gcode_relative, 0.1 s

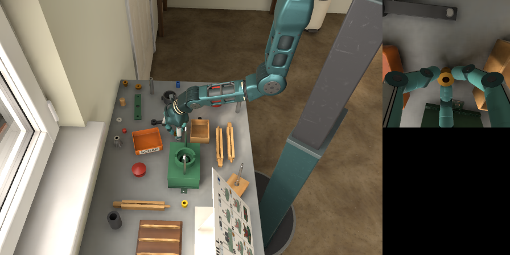R 343 142 27, 0 0 -100, -94 -34 0, 19, tips 0 -19 152, 15 9 152, -15 9 152. Base. Camera -158 759 1042, 36 -52 -78, -80 -60 3

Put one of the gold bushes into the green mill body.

G91 G1 X-0.1 Y-0.1 Z2.9 A0.0 B0.0 C0.0 S4.4
